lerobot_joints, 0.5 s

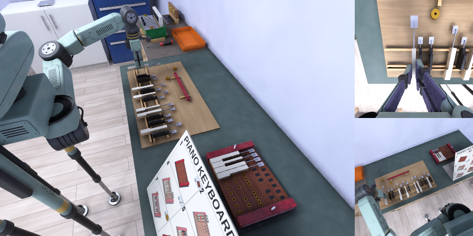R joints -101 107 79 86 74 101 11, 534 444 107, 0 0 -100, 0 -100 0, 8. Torso joints 590. Base. Camera 497 -503 641, 16 66 -73, 96 -28 -4
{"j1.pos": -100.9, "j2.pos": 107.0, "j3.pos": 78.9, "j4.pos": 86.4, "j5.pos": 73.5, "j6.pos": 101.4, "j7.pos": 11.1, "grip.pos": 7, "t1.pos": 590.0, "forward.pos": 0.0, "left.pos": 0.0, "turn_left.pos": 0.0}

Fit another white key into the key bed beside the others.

{"j1.pos": -97.2, "j2.pos": 109.7, "j3.pos": 76.1, "j4.pos": 99.8, "j5.pos": 68.0, "j6.pos": 99.5, "j7.pos": -6.9, "grip.pos": 0, "t1.pos": 589.9, "forward.pos": 0.0, "left.pos": 0.1, "turn_left.pos": 0.0}
